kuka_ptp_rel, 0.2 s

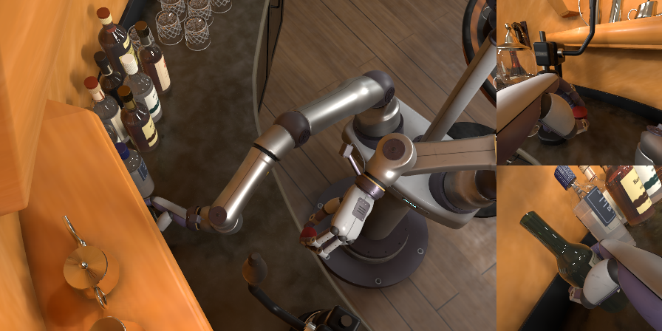R joints -3 62 46 69 -58 7, 811 -385 995, 96 -22 -18, -23 -97 0, 30, tips 17 29 134, 25 78 136, 6 73 136, -15 83 133. L joints -43 20 108 -92 48 142, 559 -23 1196, 55 -39 -74, -78 -57 -27, 25, tips 16 -32 137, 24 -73 137, 6 -73 137, -11 -28 71. Camera 858 116 2199, -29 -31 -90, -71 71 -2

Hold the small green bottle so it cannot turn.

R: PTP_REL {A1 0.02, A2 0.15, A3 -0.44, A4 0.15, A5 0.12, A6 -0.31}
R: GRIP(15.8)
L: GRIP(9.7)
